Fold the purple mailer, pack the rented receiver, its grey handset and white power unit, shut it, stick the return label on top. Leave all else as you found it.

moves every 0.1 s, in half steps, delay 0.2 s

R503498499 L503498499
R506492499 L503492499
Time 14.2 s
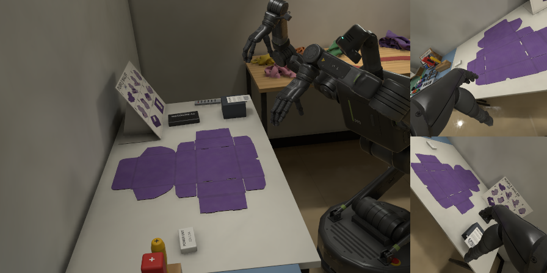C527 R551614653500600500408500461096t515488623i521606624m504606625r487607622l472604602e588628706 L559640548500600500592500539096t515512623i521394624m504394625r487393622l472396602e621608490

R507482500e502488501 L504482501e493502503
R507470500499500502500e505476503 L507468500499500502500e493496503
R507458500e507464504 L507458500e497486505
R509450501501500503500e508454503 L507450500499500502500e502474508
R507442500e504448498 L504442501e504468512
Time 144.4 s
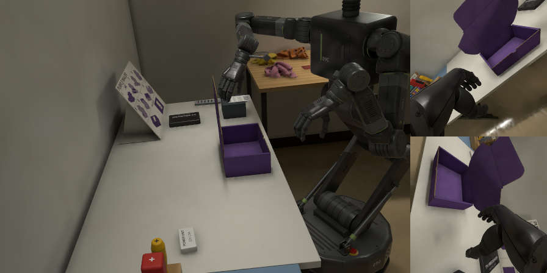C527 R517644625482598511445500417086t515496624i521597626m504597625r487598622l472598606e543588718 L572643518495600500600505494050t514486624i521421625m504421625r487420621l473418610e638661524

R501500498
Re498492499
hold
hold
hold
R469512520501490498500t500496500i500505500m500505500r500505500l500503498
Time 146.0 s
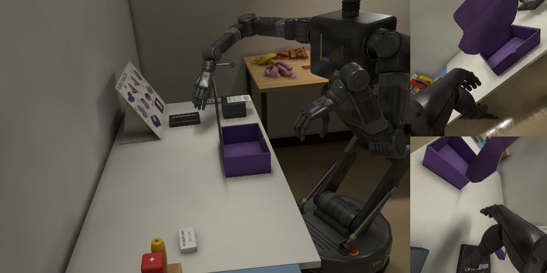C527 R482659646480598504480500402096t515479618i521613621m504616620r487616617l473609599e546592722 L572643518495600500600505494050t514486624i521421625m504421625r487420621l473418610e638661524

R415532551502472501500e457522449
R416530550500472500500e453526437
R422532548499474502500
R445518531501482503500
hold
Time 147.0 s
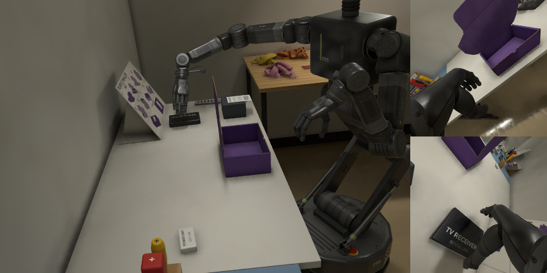C527 R458668660479598499507500400096t515479618i521613621m504616620r487616617l472612597e534600705 L572643518495600500600505494050t514486624i521421625m504421625r487420621l473418610e638661524

hold
hold
R502524501
R500552500l499503498
R500562500
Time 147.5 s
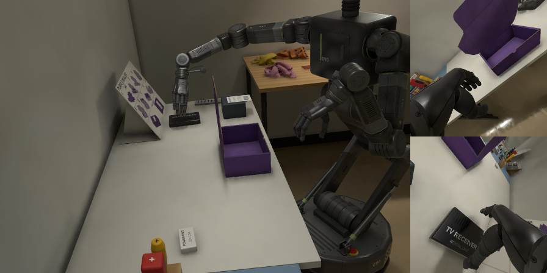C527 R458669660479598499507500400096t515479618i521613621m504616620r487616617l473610598e534600705 L572643518495600500600505494050t514486624i521421625m504421625r487420621l473418610e638661524

R501550498
R503540499
R503534499
R503522499
hold
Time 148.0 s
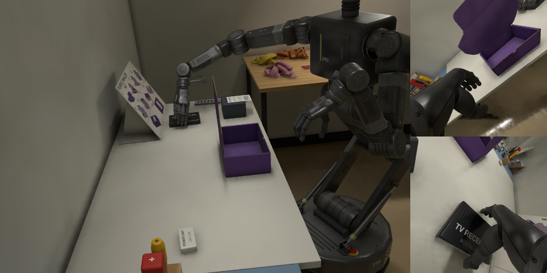C527 R458683661479598499507500400096t515479618i521613621m504616620r487616617l472613596e533607701 L572643518495600500600505494050t514486624i521421625m504421625r487420621l473418610e638661524

hold
hold
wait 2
Rt500502502i500494503m500496502r500497502l500497502
Rt500508505i500488505m500491505r500491505l500492506
Rt500511506m500487505r500487505l500490507
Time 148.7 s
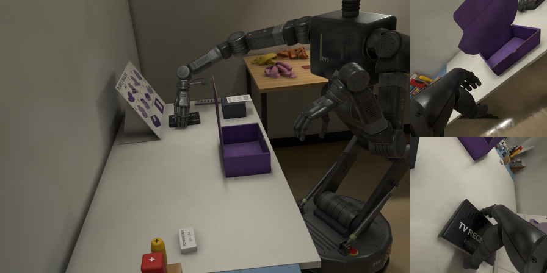C527 R458684661479598499507500400096t515479618i521613621m504616620r487616617l472613596e532608700 L572643518495600500600505494050t514486624i521421625m504421625r487420621l473418610e638661524

Rt500514505i501498501m500488503r500487503l500490506
Rt501506502i500499500m500501500r500494501l500494503
Rt501519505i500491503m500501500
Rt501531505i499479505m500496500
Rt501541504i499475505m500491501
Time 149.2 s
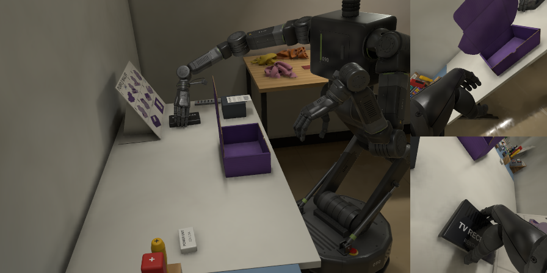C527 R458684661479598499507501400096t514485622i521607624m504604625r487602622l472600604e533608700 L572643518495600500600505494050t514486624i521421625m504421625r487420621l473418610e638661524

Ri499473505
hold
R501498498t502541504i499476505
R500480500
R503456499e502470516
R509422494499502502500
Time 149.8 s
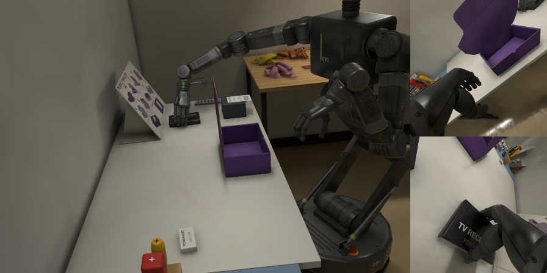C527 R458683661479598499507501400096t514486622i521607624m504600626r487602622l472601604e533608701 L572644518495600500600505494050t514486624i521421625m504421625r487420621l473418610e638661524

R523402487500506500500
R551412471500514500500t503541504i499475505
R574436458500522500500
R592454446500528500500
R597454438498530499500e544464553
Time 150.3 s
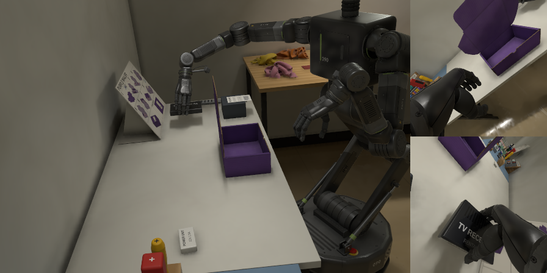C527 R466665656479598501498501400096t514486622i521607624m504600626r487602622l472601604e539596713 L572643518495600500600505494050t514486624i521421625m504421625r487420621l473418610e638661524

R601454436498532499500
R602454434498532499500
R601458436498530499500
R602456438498530499500
R601456440498532499500
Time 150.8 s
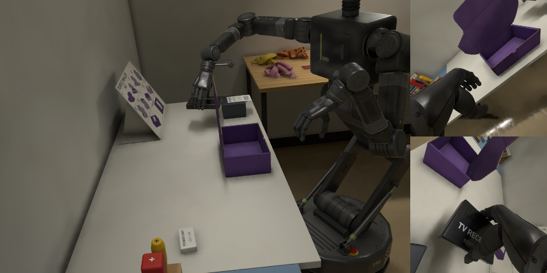C527 R487656643480598506475500403096t514486622i521607624m504600626r487602622l472601604e547590722 L572643518495600500600505494050t514486624i521421625m504421625r487420621l473418610e638661524

R599456439500532500500
R598458436500532500500t503540504i498474505
R595458438500532500500e459478460
R565470457498522499500
hold
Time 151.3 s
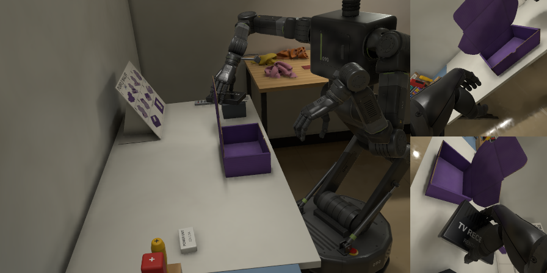C527 R511647629481598510451500413096t514486622i521607624m504600626r487602622l472601604e547589722 L572643519495600500600505494050t514486624i521421625m504421625r487420621l473418610e638661524

hold
hold
R502498501
R503498495501502498500
R503504466503514499500
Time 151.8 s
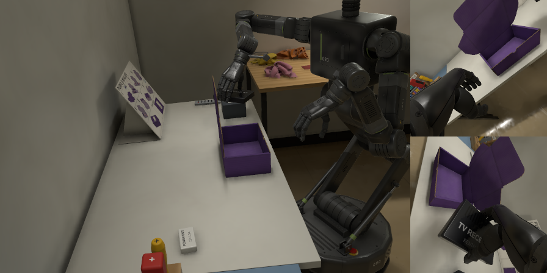C527 R517644625483598511445500416096t515486622i520607624m504600626r487602622l472601604e543586718 L572643519495600500600505494050t514486624i521421625m504421625r487420621l473418610e638661524

R503510435502528501500
R504514411500538500500
R503514406500540500500t502539504i499473505
R504516404500540500500e440494356
R505516407499540502500
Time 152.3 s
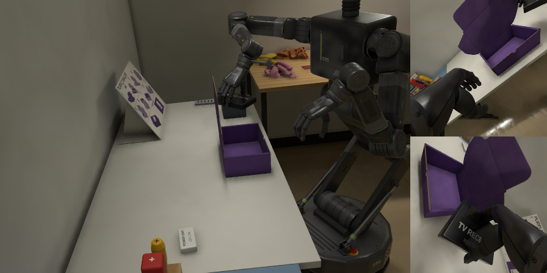C527 R518647613486598515430501428096t515486622i520607624m504600626r487602622l472601604e533585704 L572643518495600500600505494050t514486624i521421625m504421625r487420621l473418610e638661524

R505514410499540502500
R506512412500540500500
R505514410500540500500
R505516410499540502500
R505516410499538502500e513516374
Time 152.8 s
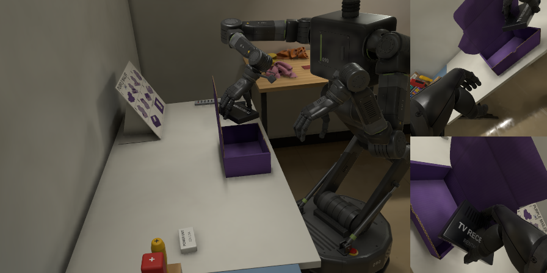C527 R519652588492598519409501459096t515486622i520606624m504600626r487602622l472601604e522587664 L572644518495600500600505494050t514486624i521421625m504421625r487420621l473418610e637662523

R504514411500538500500t501539504i500473505
R504514411500540500500
R505514417499538502500
R505508443499526502500
hold
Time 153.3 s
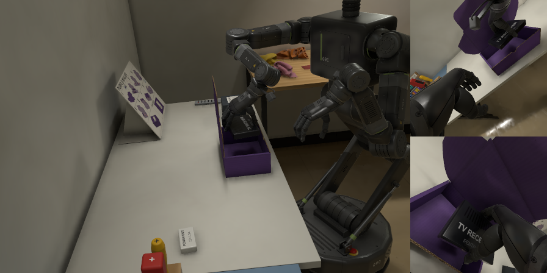C527 R520656568499598521401501488096t515486622i522606624m504600626r487602622l472601604e526591640 L573644518495600500600505494050t514486624i521421625m504421625r487420621l473418610e638661524

hold
hold
hold
hold
R501496503t502538505i498472505
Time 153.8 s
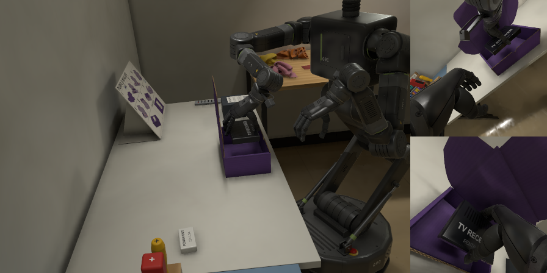C527 R520657563500598521400500496096t514486622i522606624m504600626r487602622l472601604e529594630 L572644518495600500600505494050t514486624i521421625m504421625r487420621l473418610e638661524

hold
hold
hold
hold
R498528503
R496560502e504530493
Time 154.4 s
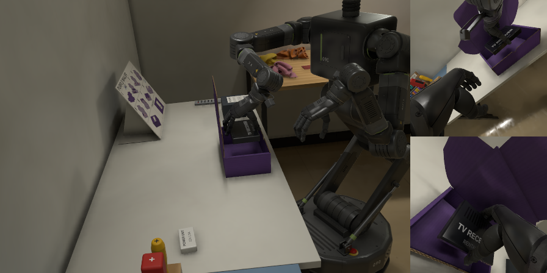C527 R520657563500598521400500496096t514484621i521604625m504599626r487602622l472601604e529594631 L572644518495600500600505494050t514486624i521421625m504421625r487420621l473418610e638661524

R496580502t503540505m500499499e507540490
R496578502e508540491
R501576503
R502570504
R502552504t503538505i498474504
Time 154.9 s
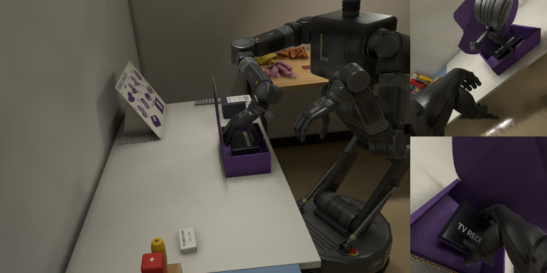C527 R519670563500598521400501496096t515484621i521604625m504599625r487602622l472601604e530601629 L572644518495600500600505494050t514486624i521421625m504421625r487420621l473418610e638661524

R501534503t502537505i498475504
R502514501
Rt502536505m500500501
R501498503
hold
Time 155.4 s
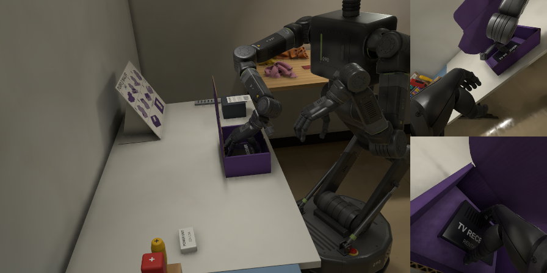C527 R519682563499598521400500496096t515484622i520605624m504599625r487602622l472601604e532608628 L573644518495600500600505494050t514486624i521421625m504421625r487420621l473418610e638661524

Rt501537505m500497500
R501500503t500518505i500487504m500499500
Rt500501500i500501500m500501500
Rt500499500m500502500r500501500l500501499
Ri500503499m500503500r500502500l500502499
Rt500499500i500502499m500503500r500503500l500503498
Rt500499500i500503499m500503500r500504500l500504498
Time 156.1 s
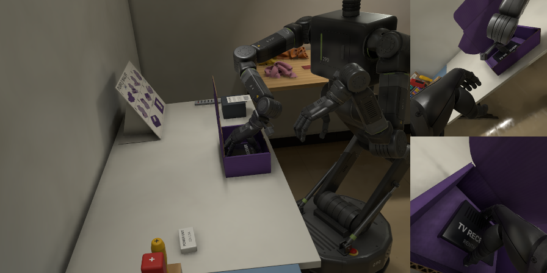C527 R519683563499598521400500496096t515481620i520606624m504601626r487603622l472601603e532608628 L572644518495600500600505494050t514486624i521421625m504421625r487420621l473418610e638661524

Rt500497499i500508496m500508498r500507498l500509495
Rt500499499i501510494
Rt501501500i501507496m500506498
Rt500503501i501502499l500501499
Rt500504501i501499500m500502499l500499501
Rl500497502
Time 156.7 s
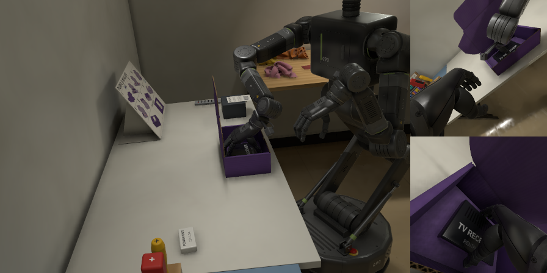C527 R519683563500598521400500496096t515480620i521612621m504609624r487611620l472611598e532608628 L572644518495600500600505494050t514486624i521421625m504421625r487420621l473418610e638661524

R501472503m500502499
R501430503i500504498m500503499e488458507
R499396504500498500500i500504498e484438509
R501388510500496500500i500504498e482434519
R498404528498488499500e478444540
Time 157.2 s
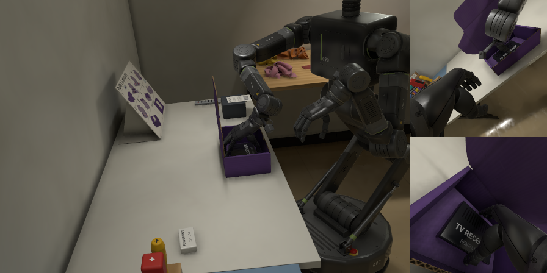C527 R519678563500598521400500496096t515484621i521607623m504609623r487611620l472608600e531605629 L572644518495600500600505494050t514486624i521421625m504421625r487420621l473418610e638661524

R498432554496478499500e469454578
R497456575494470498500
R497468590492464497500
R497474594491462496500
R498476595491460496500
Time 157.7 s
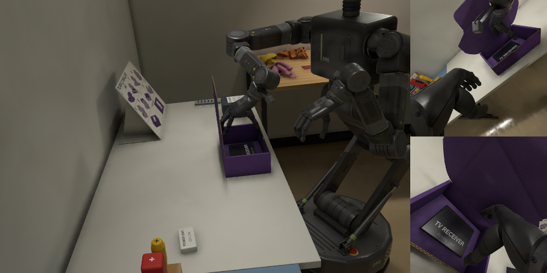C527 R518657574497598517402500480096t515484621i521607624m504611623r487611620l472608600e524591649 L573644518495600500600505494050t514486624i521421625m504421625r487420621l473418610e638661524

R500476594491460496500e503480646
R500476594492460497500m500499500
R500474594492460497500
R500476594491460496500
R498476593491460496500
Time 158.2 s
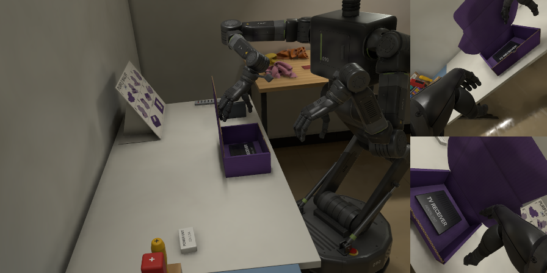C527 R518652594495599509413500451096t515484621i521607624m504612623r487611620l472608600e523588677 L572644518495600500600505494050t514486624i521421625m504421625r487420621l473418610e638661524

R498476593491460496500
R498476593492460497500
R498476593492460497500
R500480572492470497500
R499488538494484498500
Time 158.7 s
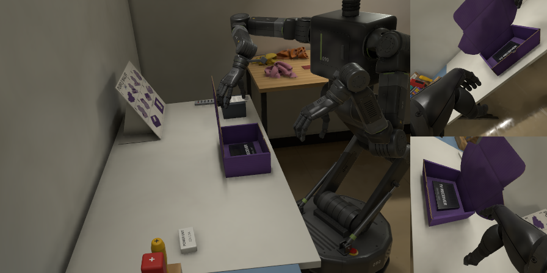C527 R517646618496600499436497423096t515484621i521607624m504611623r487611620l472608600e543589719 L572643518495600500600505494050t514486624i521421625m504421625r487420621l473418610e638661524

hold
hold
R499500497503500499500
R501498498
hold
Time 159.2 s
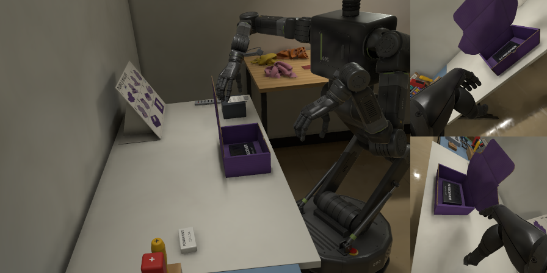C527 R517644625497600495445494417096t515484621i521607624m504611623r487611620l472608600e549589724 L573643518495600500600505494050t514486624i521421625m504421625r487420621l473418610e638661524

R499498504500498500500t500502501i500496501m500498501r500496502l500497502
R481498535503492499500t500507504i500491502m500492503r500491502l500493504
R460500570504484498500t500511503i500487501m500489502r500487501l500491506
R450502592505480496500t500511503i500492500m500489502r500488500
R454508597505478496500t500510501i500495498m500489500r500488500
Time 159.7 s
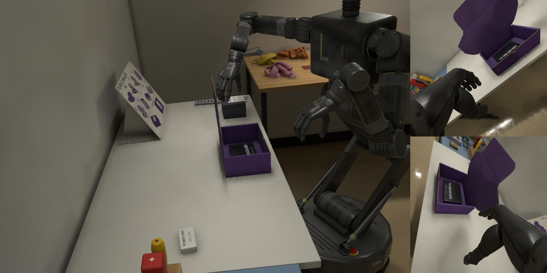C527 R515644629498600497448496415096t515487623i521598627m504606625r487605622l472603602e552590727 L573643518495600500600505494050t514486624i521421625m504421625r487420621l473418610e638661524

R458516597504478498500t500503500i500493499m500488500r500487500l500497502
R463522598503480499500i500491500m500488500r500489500l500494502
R467526599502482501500t500503500i500495500m500494500r500495500l501491503
R470530598502482501500t500509500i500496500m500495500r500497500l500490503
R471532601502482501500t500512500m500496500l500495501
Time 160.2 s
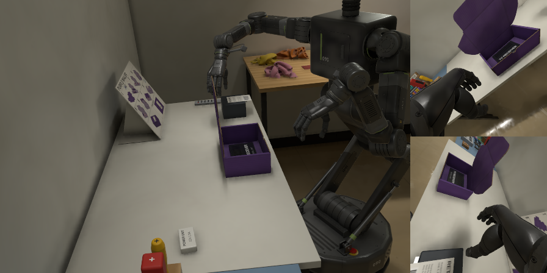C527 R504648653500600499463499407074t515497624i521585626m504588625r487585621l472593608e563592735 L573643519495600500600505494050t514486624i521421625m504421625r487420621l473418610e638661524

R472532599502482501500t500503500i500497500m500498500l499499499
R472532599502482501500t500514500i500491499m500494499l499502499
R473534597501482498500t500503500i500501500m500499500l499503498
R473534597501482498500t500510500i500497500m500497500l499504498
R473534597502482501500t500497500i500505501m500502501l499504498
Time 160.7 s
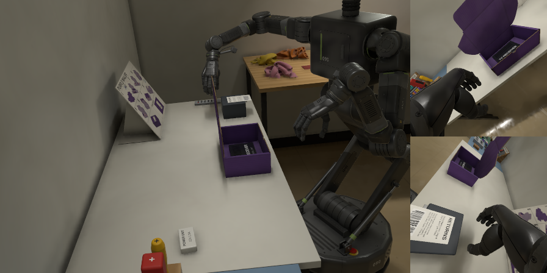C527 R498655676500600500476500403060t515507625i521581625m504583625r487584621l473582611e567593737 L573643519495600500600505494050t514486624i521421625m504421625r487420621l473418610e638661524

R472532599502484501500l499504498
R472532599502484501500i500503500m500502500
R472532599502482501500
R473530593502484501500e449502465 Le498500499
R481520560502490501500
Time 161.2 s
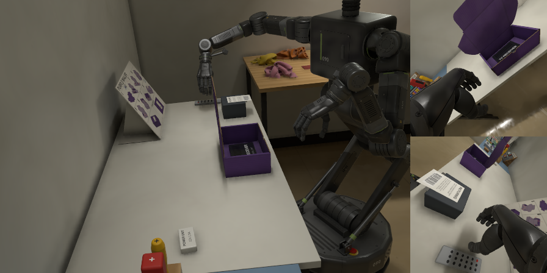C527 R491664700500600500490500401057t515511625i521583626m504583626r487584621l474583611e562593734 L573643519495600500600505494050t514486624i521421625m504421625r487420621l473418610e638661524

R490504525502496501500
R501500503
hold
hold
R502526501
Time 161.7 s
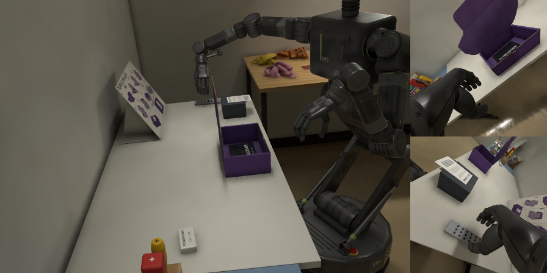C527 R487668713500600500497500400058t515510625i521583625m504583625r487584621l474583611e555594730 L572643518495600500600505494050t514486624i521421625m504421625r487420621l473418610e638661524

R501554503
R501562503
R500550500e484522484
R501540498e488526489
R503534499e491526492
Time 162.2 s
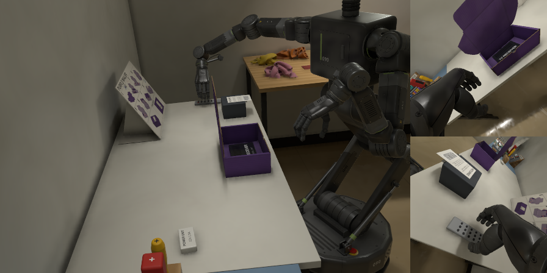C527 R487676714500600500497500400058t515510625i521583625m504583625r487584621l474583611e552596727 L573643519495600500600505494050t514486624i521421625m504421625r487420621l473418610e638661524

R501522498
hold
hold
hold
Rt500503500i500497500m500497500r500497500l499505498
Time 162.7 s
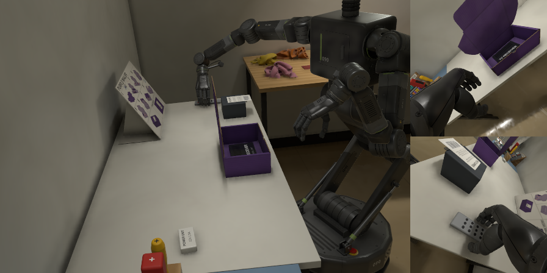C527 R487683714500600500497500400058t515510625i521583625m504583625r487584621l474583611e551600725 L573643518495600500600505494050t514486624i521421625m504421625r487420621l473418610e638661524

Rt500508500i500492500m500492500r500492500l499500498
Rt500512500i500488500m500488500r500488500l499496498
Ri500488500m500488500r500488500
Rt500511500i500488500m500489500r500489500l499492499
Rt500511500i500494500m500495500r500495500l500489500
R501502498500498500500t500502499i500499500m500500499r500495500l500493500
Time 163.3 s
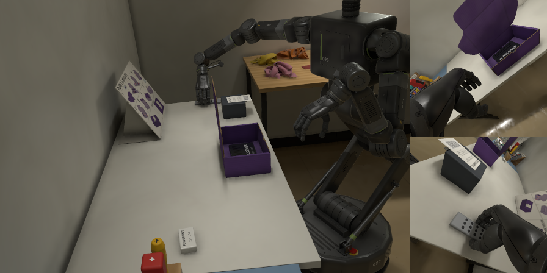C527 R487683714500600500497500400039t515518625i521571626m504571625r487571621l473579609e551600725 L573643519495600500600505494050t514486624i521421625m504421625r487420621l473418610e638661524

Rt501516496i500493498m500498499r500498499l500493500
Rt502530490i500485495m500493497r501496499
Rt503540486i500480494m500490497r501495499
Rt502537487i499480494r501495499
R503500499t502538486i499478493m500488496l500498500
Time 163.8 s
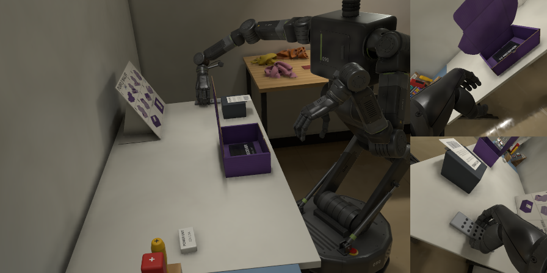C527 R487683714500600500498500400034t516521624i521570625m504569625r488568622l472567609e550600725 L573643519495600500600505494050t514486624i521421625m504421625r487420621l473418610e638661524

R503496499r500494498
R501478498l500498500
R502454497t501537487
R503422488500502500500t501536487r501495499
R508408474500504500500t500535488i500479494m501490497
R516416444500510500500t500534489i500480494r501496499
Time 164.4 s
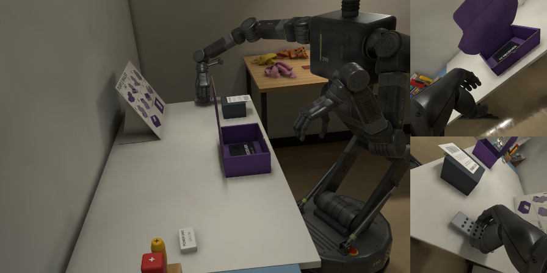C527 R488678714500600500498500400034t517521624i520570625m503569625r487568621l472565609e552599727 L572643519495600500600505494050t514486624i521421625m504421625r487420621l473418610e638661524

R525438413500514500500t500533489
R531454393500518500500t500532490i499481494
R532458389500518500500t500531490m501490497
R531460386500520500500
R532458384498520499500t499530491i500482495m501491497
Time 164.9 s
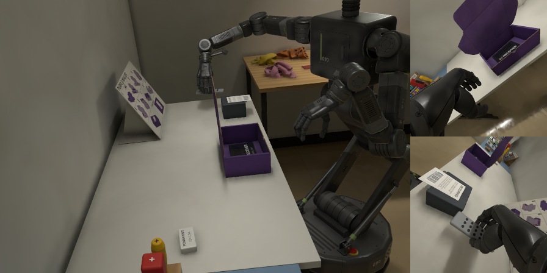C527 R492662696500600501488501401034t516520624i521570626m504569625r488568622l472565609e563593735 L573643519495600500600505494050t514486624i521421625m504421625r487420621l473418610e638661524

R532460384498518499500m500491497
R534458385498518499500
R533460387500518500500
R533460387500520500500
R533462387498520499500
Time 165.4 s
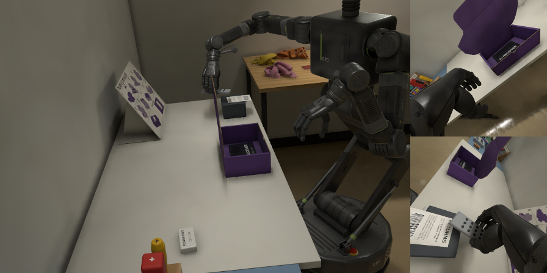C527 R500653669500600501472501404034t516520624i521569626m504569625r488568622l472565609e566592737 L573643519495600500600505494050t514486624i521421625m504421625r487420621l473418610e638661524

R537464385497520501500
R540472387497522501500
R546480389500524500500e445492463
R552488390500524500500e438488453
R553492396500524500500
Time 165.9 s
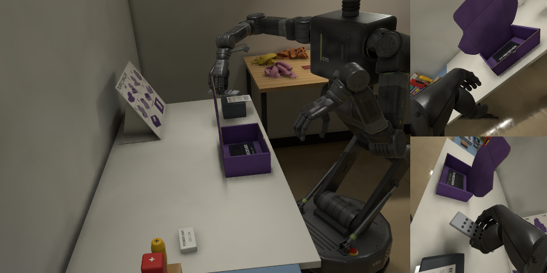C527 R509645642500600500456500410034t516520624i521569626m504569625r488568622l472565609e558593732 L572643519495600500600505494050t514486624i521421625m504421625r487420621l473418610e638661524

R539498432498516499500
R517496471
hold
hold
hold
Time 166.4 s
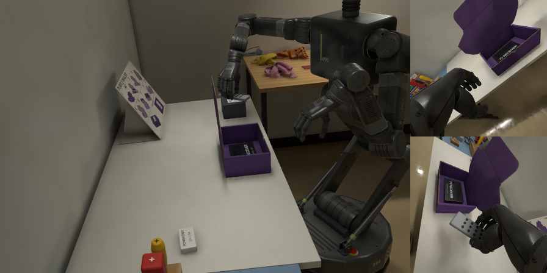C527 R517644625500600500445500416034t516520624i521569626m504569625r488568622l472565609e547591722 L572643518495600500600505494050t514486624i521421625m504421625r487420621l473418610e638661523

hold
hold
R501500496
hold
hold
R501498498
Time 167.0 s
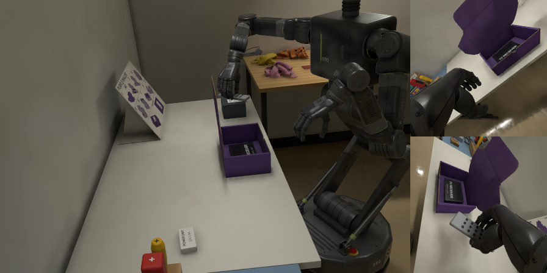C527 R517644625500600500445500416034t516520624i521569626m504569625r488568622l472565609e547591722 L573643518495600500600505494050t514486624i521421625m504421625r487420621l473418610e638661524

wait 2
R503508456502506501500
R504518416502510501500
R507524386500512500500
R505522385500514500500
R507522386500514500500
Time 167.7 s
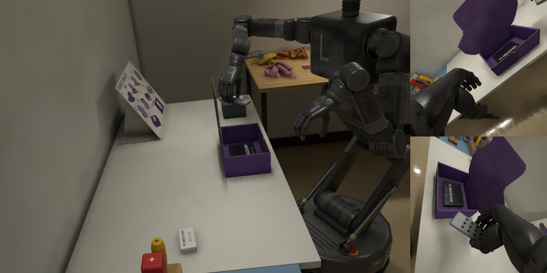C527 R517647615500600500442500419034t516520624i521569626m504569625r488568622l472565609e540591715 L573643519495600500600505494050t514486624i521421625m504421625r487420621l473418610e638661524

R507522389499512502500e447510378
R508522392499512502500
R508522392499512502500
R507524389500512500500
R507522396500512500500
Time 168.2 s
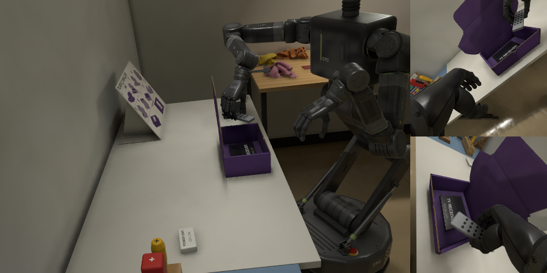C527 R519653588500600500433501426034t516520624i521569626m504569625r488568622l472565609e526594687 L572643518495600500600505494050t514486624i521421625m504421625r487420621l473418610e638661524

R504512433499508502500e494508426
R503504473
hold
hold
hold
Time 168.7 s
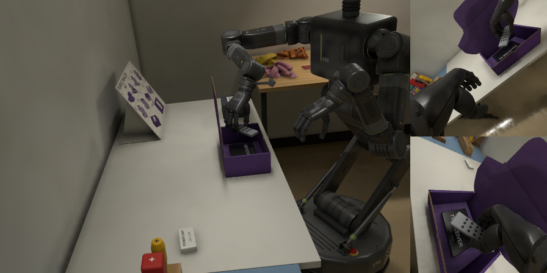C527 R519657570500600501428500430034t516520624i521569626m504569625r488568622l472565609e522598665 L572644518495600500600505494050t514486624i521421625m504421625r487420621l473418610e638662524

hold
hold
R501496503
hold
hold
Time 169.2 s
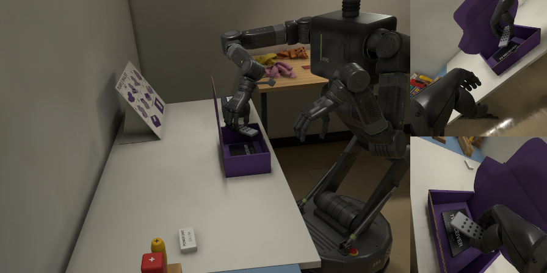C527 R519657570500600500429500430034t516520624i521569626m504569625r488568622l472565609e522598666 L572644518495600500600505494050t514486624i521421625m504421625r487420621l473418610e638661524

hold
R500530500
R498564499
R500588500
R500582500
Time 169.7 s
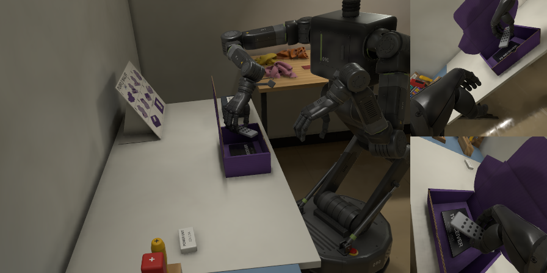C527 R519662571500600500429500430034t516520624i521569626m504569625r488568622l472565609e523601665 L573644518495600500600505494050t514486624i521421625m504421625r487420621l473418610e638661524

R502562501e506532494
R502540501e503518495
R501518503
hold
hold
